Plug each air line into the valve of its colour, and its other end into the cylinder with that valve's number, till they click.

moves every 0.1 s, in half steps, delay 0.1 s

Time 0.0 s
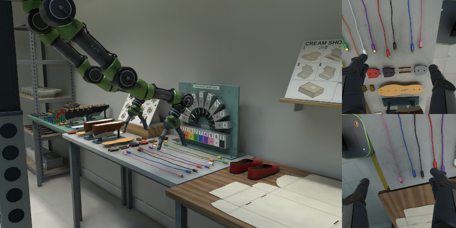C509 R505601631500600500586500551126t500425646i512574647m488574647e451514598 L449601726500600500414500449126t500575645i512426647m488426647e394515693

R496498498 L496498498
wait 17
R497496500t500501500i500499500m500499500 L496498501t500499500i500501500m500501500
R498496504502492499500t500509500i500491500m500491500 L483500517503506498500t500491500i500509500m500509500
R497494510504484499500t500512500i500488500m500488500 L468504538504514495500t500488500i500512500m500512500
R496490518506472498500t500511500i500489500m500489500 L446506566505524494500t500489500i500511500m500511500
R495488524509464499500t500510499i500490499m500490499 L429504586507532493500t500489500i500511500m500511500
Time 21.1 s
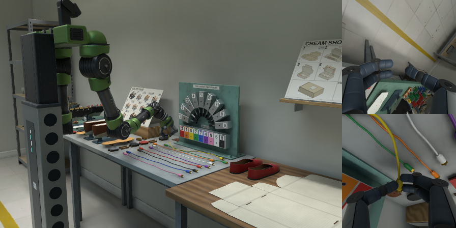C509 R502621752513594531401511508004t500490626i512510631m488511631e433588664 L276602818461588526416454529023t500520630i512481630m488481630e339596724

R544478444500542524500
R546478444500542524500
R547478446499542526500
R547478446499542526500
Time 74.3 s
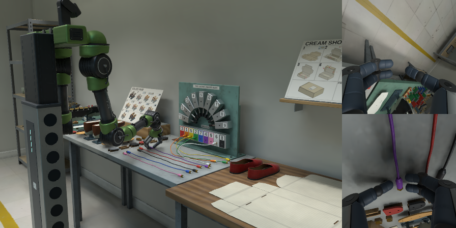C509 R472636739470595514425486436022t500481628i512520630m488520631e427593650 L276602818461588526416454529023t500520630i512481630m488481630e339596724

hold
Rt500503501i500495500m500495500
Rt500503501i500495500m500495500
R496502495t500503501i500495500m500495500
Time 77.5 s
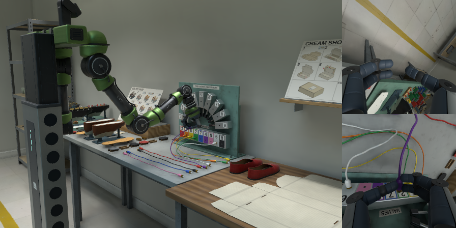C509 R535600710492595530419477554004t500490625i512511631m488511631e459579661 L277602818461588526416454529023t500520630i512481630m488481630e339596724

R576592489497532500500
R558580505
R539562516m500478484
R520540518
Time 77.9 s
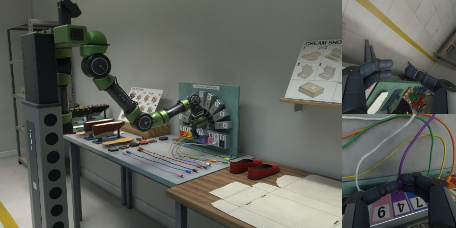C509 R547614709496596529429477567004t500490625i512511631m488511631e464576661 L277601818460588526416454529023t500520630i512481630m488481630e339596724

R509524513
R503510508t500520484i500480486m500479485
R500504503t500518487i500482488m500481487
Rt500515490i500485490m500483490
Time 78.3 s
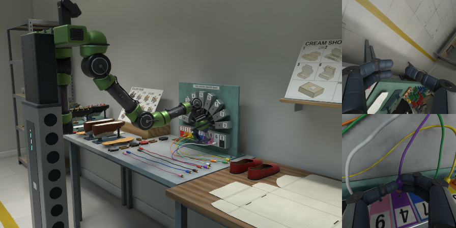C509 R549619711497596529430477568004t500490625i512511631m488511631e465574662 L277602818460588526416454529023t500520630i512481630m488481630e339596724

hold
hold
hold
R503498500497500502500
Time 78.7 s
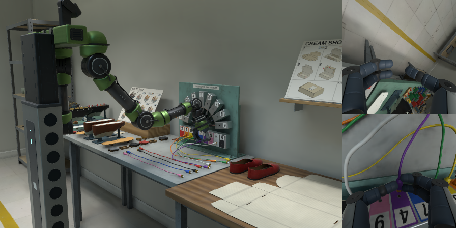C509 R549619711497596529430478568004t500490625i512511631m488511631e465574662 L277602818460588526416454529023t500520630i512481630m488481630e339596724

R505496504496500505500
R509496506
R510496507
R510498507
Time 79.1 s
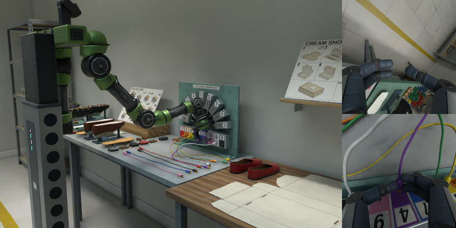C509 R550619712495596527430477568004t500490625i512511631m488511631e467572664 L277602818460588526416454529023t500520630i512481630m488481630e339596724

R510498507
R511498509
R511498509
R513498511
